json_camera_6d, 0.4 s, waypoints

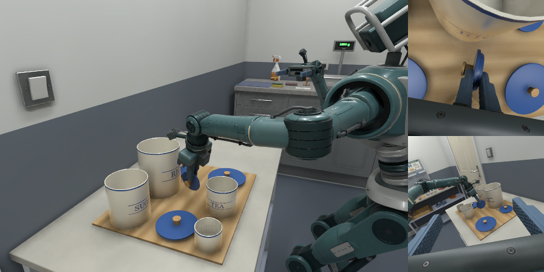R 381 -275 1118, -76 29 -58, -64 -21 74, 110. L -39 127 827, -13 78 61, 60 -43 68, 11. Base. Camera 505, 0 -94 -35
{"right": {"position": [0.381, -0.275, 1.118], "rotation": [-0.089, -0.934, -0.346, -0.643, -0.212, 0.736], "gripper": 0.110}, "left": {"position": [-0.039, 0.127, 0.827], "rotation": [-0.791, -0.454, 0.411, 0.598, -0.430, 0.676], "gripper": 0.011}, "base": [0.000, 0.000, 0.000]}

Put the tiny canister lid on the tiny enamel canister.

{"right": {"position": [0.381, -0.275, 1.118], "rotation": [-0.089, -0.934, -0.346, -0.643, -0.212, 0.736], "gripper": 0.110}, "left": {"position": [-0.035, 0.123, 0.834], "rotation": [-0.665, -0.496, 0.558, 0.701, -0.157, 0.696], "gripper": 0.000}, "base": [0.000, 0.000, 0.000]}
